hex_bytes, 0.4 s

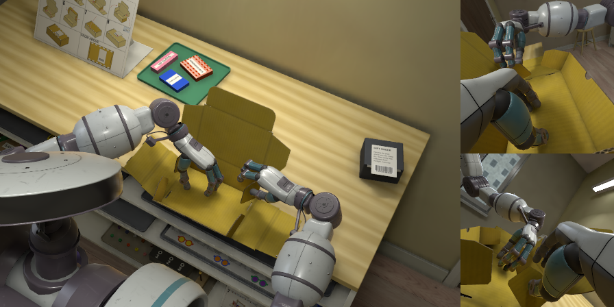R 91 1301 928, -54 71 46, -55 -71 44, 36, tips 20 30 153, 30 86 155, 6 86 154. L -61 1360 958, -3 96 -29, -95 6 30, 47, tips 21 -24 153, 30 -91 154, 6 -92 154. Base. Camera 2206, 2 78 63, 100 -3 0

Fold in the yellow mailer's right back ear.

7BA8B6A5587F7D483FB588008008008008008008008008008008008008008008009A1800800800800800800800800800800800800
